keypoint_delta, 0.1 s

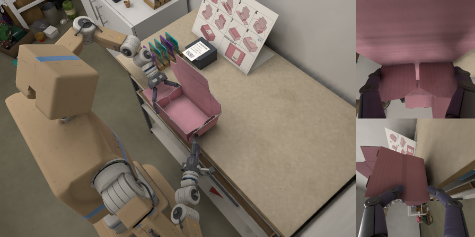R -35 1054 546, 17 16 97, 2 99 -16, 50, tips 0 -34 145, 0 33 146. L -149 1100 784, 46 67 -59, 80 -1 61, 126, tips 0 85 139, 0 -77 144. Base. Camera 1968, -9 84 53, 99 11 0

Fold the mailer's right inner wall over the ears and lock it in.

R503485520486508506504530486t500492501i500506501 L501502499500499500500499500t500475509i500538508 B500500500
